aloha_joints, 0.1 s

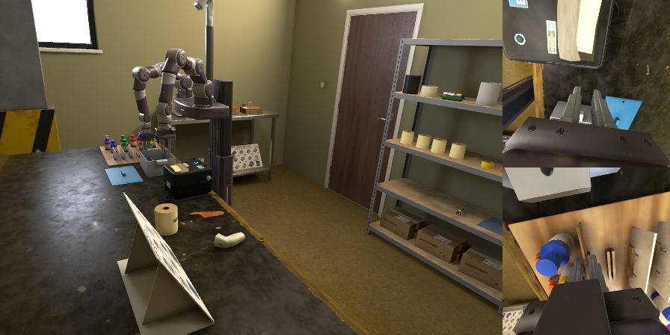R joints -14 60 28 102 -1 -9 -76, 344 -119 936, 0 0 -100, 100 0 0, 15. L joints 35 37 24 103 -1 16 -125, 358 396 1081, 0 0 -100, 100 -1 0, 22. Torso joints 956. Base. Camera 833 2115 1622, -48 -81 -33, -87 49 5
[0.607, 0.641, 0.411, 1.801, -0.009, 0.287, -2.182, 0.24, -0.236, 1.041, 0.482, 1.776, -0.019, -0.161, -1.318, 0.16, 0.956, 0.000, 0.000, 0.000]

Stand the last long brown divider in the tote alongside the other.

[0.607, 0.642, 0.411, 1.799, -0.010, 0.288, -2.181, 0.24, -0.237, 1.038, 0.485, 1.779, -0.009, -0.169, -1.327, 0.16, 0.956, 0.000, 0.000, 0.000]
